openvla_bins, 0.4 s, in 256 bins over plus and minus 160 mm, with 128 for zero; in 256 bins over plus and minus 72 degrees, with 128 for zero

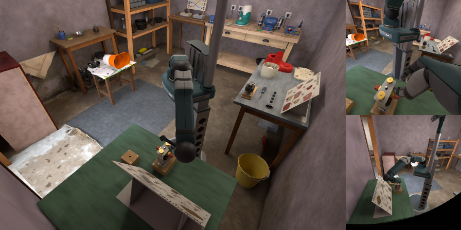R 2 142 837, -47 41 78, 58 -53 62, 16, tips 15 25 124, 15 69 125, 7 43 74. Base. Camera 883, 2 -75 -67

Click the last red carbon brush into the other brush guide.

128 118 119 128 128 128 41 128 128 128 128 128 128 128 128 128 128 128 128
